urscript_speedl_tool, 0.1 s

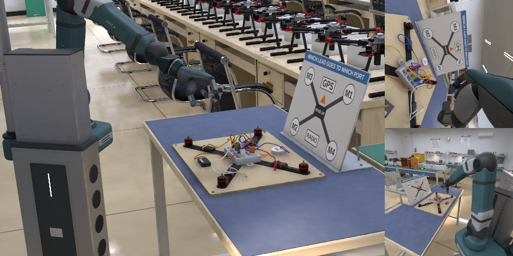R 18 509 1833, 20 77 -61, 98 -17 10, 13, tips 17 27 106, 18 66 108, 7 44 74. Base. Camera 705, -2 30 95, 100 6 0

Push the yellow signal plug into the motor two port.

halt
